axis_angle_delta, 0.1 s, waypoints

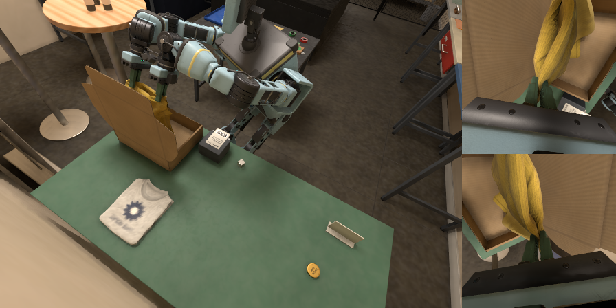R 659 -64 304, 45 21 -87, 77 39 50, 7. L 599 62 303, 43 22 -87, -78 -39 -49, 7. Base. Camera 781 754 900, -39 -44 -81, -84 54 10

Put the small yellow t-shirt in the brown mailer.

right position: 0.3 -0.5 -1.3; rotation: -0.56 0.82 -0.11 0.1; gripper: 0.6
left position: 0.1 0.0 -1.2; rotation: 0.41 -0.91 0.00 1.1; gripper: 0.6
base: 0.0 0.0 0.0
